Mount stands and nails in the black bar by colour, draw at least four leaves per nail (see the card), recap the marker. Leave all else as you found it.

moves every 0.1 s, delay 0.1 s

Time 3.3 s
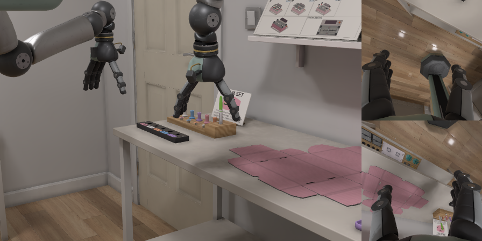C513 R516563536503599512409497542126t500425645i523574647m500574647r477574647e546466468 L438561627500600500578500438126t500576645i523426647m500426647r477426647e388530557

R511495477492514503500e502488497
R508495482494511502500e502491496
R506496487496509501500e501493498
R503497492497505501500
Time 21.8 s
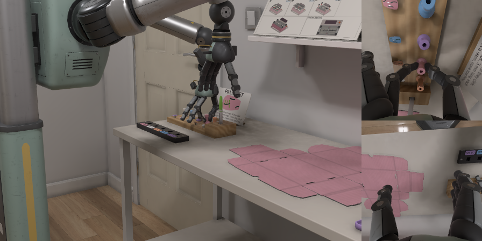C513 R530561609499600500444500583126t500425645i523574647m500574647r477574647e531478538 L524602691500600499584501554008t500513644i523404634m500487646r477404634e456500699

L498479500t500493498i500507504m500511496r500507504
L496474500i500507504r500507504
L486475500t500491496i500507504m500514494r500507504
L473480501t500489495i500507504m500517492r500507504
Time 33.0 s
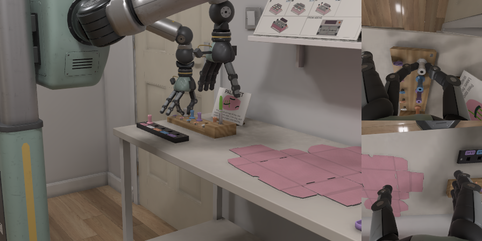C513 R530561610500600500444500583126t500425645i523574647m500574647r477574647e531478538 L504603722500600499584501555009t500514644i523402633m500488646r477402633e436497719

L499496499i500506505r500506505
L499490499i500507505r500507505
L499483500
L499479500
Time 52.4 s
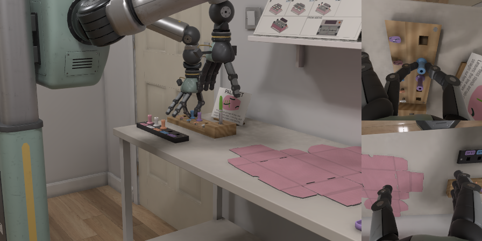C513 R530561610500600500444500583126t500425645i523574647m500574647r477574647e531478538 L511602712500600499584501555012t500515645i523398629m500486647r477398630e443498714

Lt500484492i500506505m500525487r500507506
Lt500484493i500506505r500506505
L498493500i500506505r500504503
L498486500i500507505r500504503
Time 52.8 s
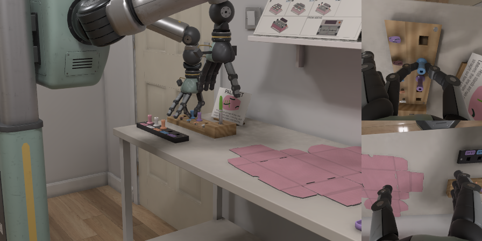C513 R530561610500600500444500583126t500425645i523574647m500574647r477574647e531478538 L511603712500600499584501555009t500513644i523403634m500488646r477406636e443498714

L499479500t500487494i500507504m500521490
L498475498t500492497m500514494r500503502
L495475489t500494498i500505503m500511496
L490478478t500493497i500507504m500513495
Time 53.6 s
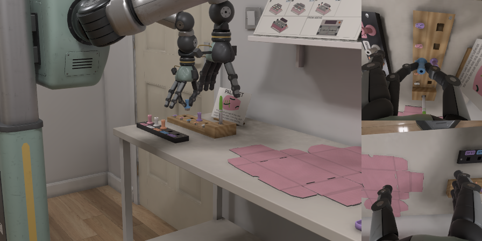C513 R530561610499600500444500583126t500425645i523574647m500574647r477574647e531478538 L505589698500600499584500554009t500514644i523419644m500487646r477412640e438489716

L478500450
L479500451t500489495m500519491
L479499452t500494498i500502500m500511496r500501500
L480501455i500501500e512501490
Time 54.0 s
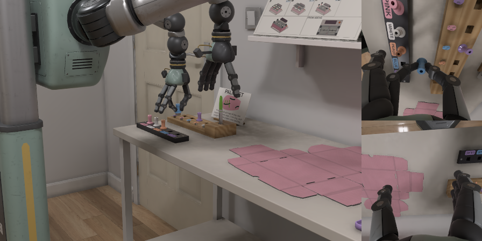C513 R530561610500600500444500583126t500425645i523574647m500574647r477574647e531478538 L496589679500600499584500555009t500514644i523420645m500488646r477412640e439489715

L486511469i500502500r500502501e512506491
L492521484i500501500m500512495r500504502
L497523494t500492497m500513495r500505503
L499517499
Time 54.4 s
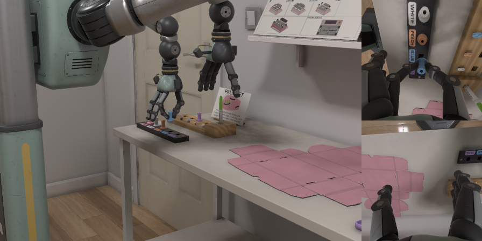C513 R530561609500600500444500583126t500425645i523574647m500574647r477574647e531478538 L489594662500600500584501555010t500514645i523423645m500487647r477414642e444492712

L498508500r500503501
L498502500
hold
Lr500503501
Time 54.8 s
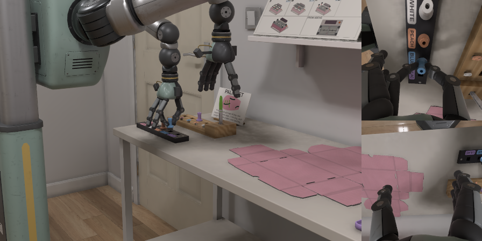C513 R530561610500600500444500583126t500425645i523574647m500574647r477574647e531478538 L489599662499600499584501555010t500514645i523423645m500487647r477419644e445495712

hold
L500500500500500501500
L501501499499500502500
L500503499
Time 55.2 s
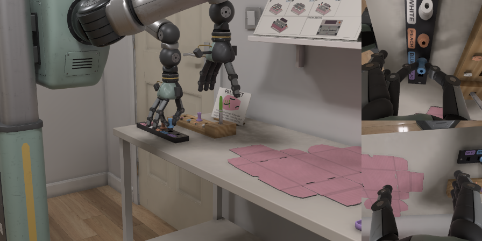C513 R530561610500600500444500583126t500425645i523574647m500574647r477574647e531478538 L489599662499600499584501555010t500514645i523423645m500487647r477422645e445495711

L499503499
L499504500
L499503500
hold
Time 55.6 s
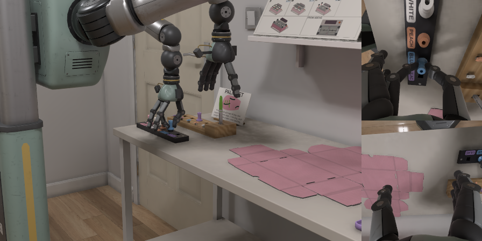C513 R530561610500600500444500583126t500425645i523574647m500574647r477574647e531478538 L490601662497600498584503555010t500514645i523423645m500487647r477422645e446497711

L499500500
hold
hold
L499502500
L499506500
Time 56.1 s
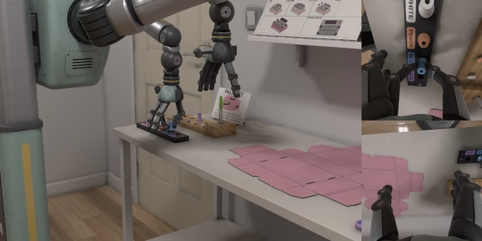C513 R530561610500600500444500583126t500425645i523574647m500574647r477574647e531478538 L490601662498600498584503555010t500514645i523423645m500487647r477422645e446497711

L499508500
L499508500
L499512500t500491497i500499500m500514494
L499514500t500490496m500517493
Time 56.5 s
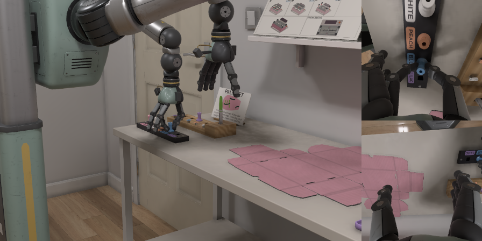C513 R530561609500600500444500583126t500425645i523574647m500574647r477574647e531478538 L490603662498600498584503554009t500514644i523423645m500487646r477422645e446498711

Lt500488495m500519493
Lt500487495m500521492
L499508500t500486494m500524491
L499503500t500485494m500525490
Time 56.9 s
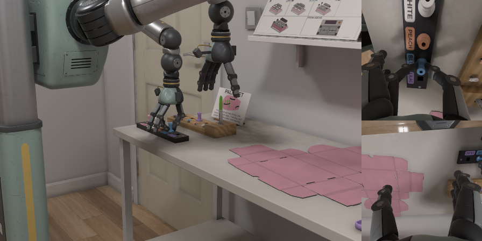C513 R530561609500600500444500583126t500425645i523574647m500574647r477574647e531478538 L490603662498600498584503554009t500513644i523422645m500487645r477422645e446499711

L499499499
L499496499t500485493
L499495499
hold
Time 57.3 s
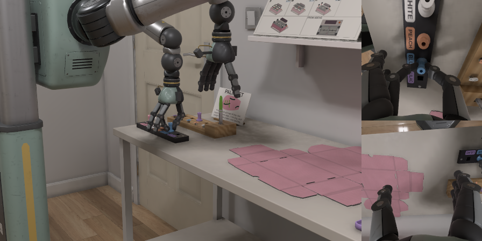C513 R530561610499600500444500583126t500425645i523574647m500574647r477574647e531478538 L490603662497600498584503554008t500513644i523422645m500488646r477422645e446498711

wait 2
L499498499t500488495m500519491
Lt500496499m500507498
L499498500t500501500m500499500
hold
Lt500500499m500499499
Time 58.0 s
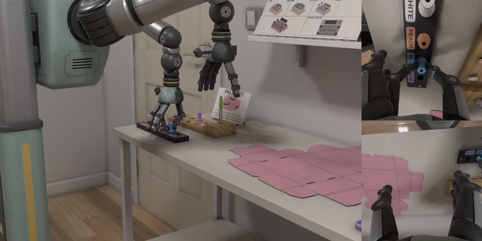C513 R530561610500600500444500583126t500425645i523574647m500574647r477574647e531478538 L490603662498600498584503555010t500515645i523422645m500487647r477422645e446498711

Lt500501499
Lt500503500m500498500
Lt500507500i500492496m500493500r500492496
L498500500i500486492r500484491
Li500486492r500484490
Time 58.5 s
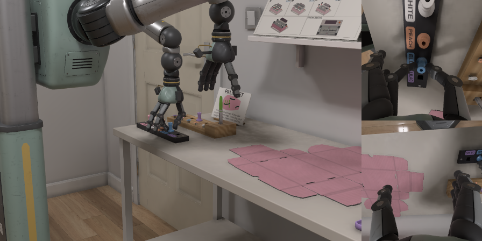C513 R530561609500600500444500583126t500425645i523574647m500574647r477574647e531478538 L490602662498600498584503555020t500519645i523418643m500482646r477418643e446498711

L498500500i500487491m500498500r500485490
Li500489492
Lt500501500i500491493r500493495
Lr500497497
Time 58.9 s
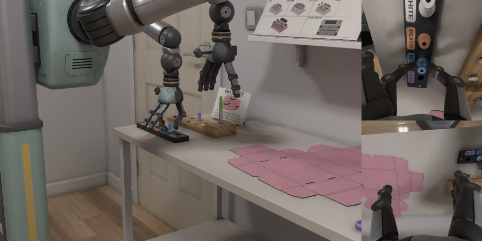C513 R530561609500600500444500583126t500425645i523574647m500574647r477574647e531478538 L490603662498600498584503555026t500522645i523402633m500479646r477400632e446498711

L499494501i500497497r500498498
L499484500
L500475501r500496496e498482498
L501471504r500496496e495480501
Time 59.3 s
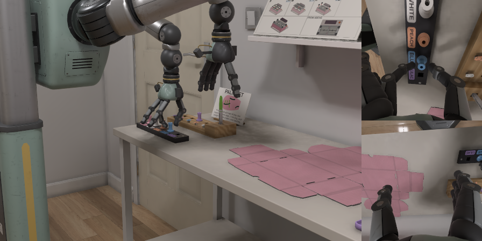C513 R530561610499600500444500583126t500425645i523574647m500574647r477574647e531478538 L490598662498600498584503555026t500523645i523398629m500479646r477400632e445497711

L507477513e495485501
L517488527e496493502
L525495538
L527499543501500499500
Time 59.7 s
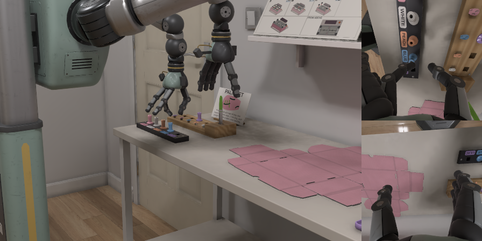C513 R530561609500600500444500583126t500425645i523574647m500574647r477574647e531478538 L495590670498600498584503554026t500523645i523398629m500479646r477400632e443490712

L528499545
L529499545
L528499543500500499500
L527499542
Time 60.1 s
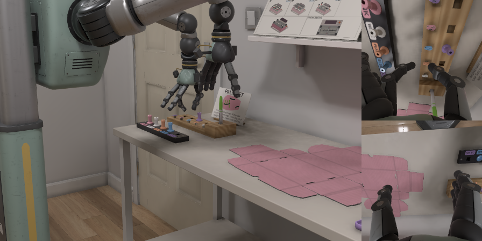C513 R530561610500600500444500583126t500425645i523574647m500574647r477574647e531478538 L509590689498600499584502555026t500523645i523398629m500479646r477400632e444490711

L521503534501500498500
L513509520
L505509509
L500504503
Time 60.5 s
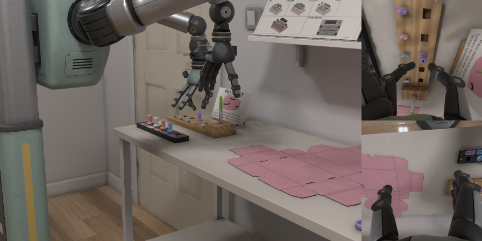C513 R530561610500600500444500583126t500425645i523574647m500574647r477574647e531478538 L517593701500600499584501554027t500523645i523398629m500479646r477400632e447493708

hold
hold
hold
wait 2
L499499499
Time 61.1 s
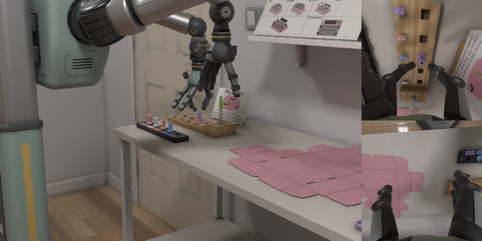C513 R530561610500600500444500583126t500425645i523574647m500574647r477574647e531478538 L517594702500600499584500554027t500523645i523398629m500479646r477400632e447494708

hold
L499499499
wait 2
L499506500
L499513500
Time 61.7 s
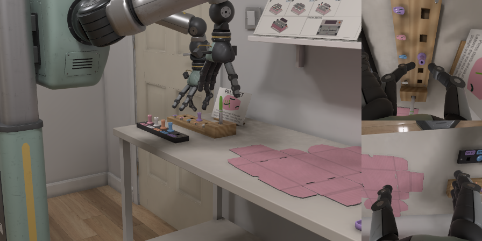C513 R530561610500600500444500583126t500425645i523574647m500574647r477574647e531478538 L517594701500600499584500554027t500523645i523398629m500479646r477400632e448494708

L499516500
L499515500t500499500m500501500r500497497
L498511500t500496500m500504500
L498506500
